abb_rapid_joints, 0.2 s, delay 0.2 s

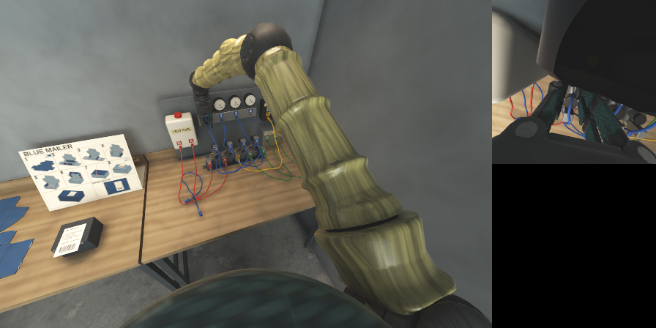R joints 118 -1 20 56 -22 -59 19, 997 -63 259, 10 -1 -99, 3 -100 1, 26. Torso joints 757. Base. Head -17 44. Camera 130 -24 759, 69 -21 -69, -29 -96 0
MoveAbsJ [117.7,-1.2,20.3,56.1,-22.0,-59.0,18.7], vmax, fine, tool0;
g_MoveTo 26.3;
Set_torso [757.0];
Set_base [0.0,0.0,0.0];
Set_head [-16.9,43.9];

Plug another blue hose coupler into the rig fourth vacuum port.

MoveAbsJ [124.7,0.9,21.6,65.5,-23.0,-57.3,18.0], vmax, fine, tool0;
g_MoveTo 57.3;
Set_head [-16.8,43.9];
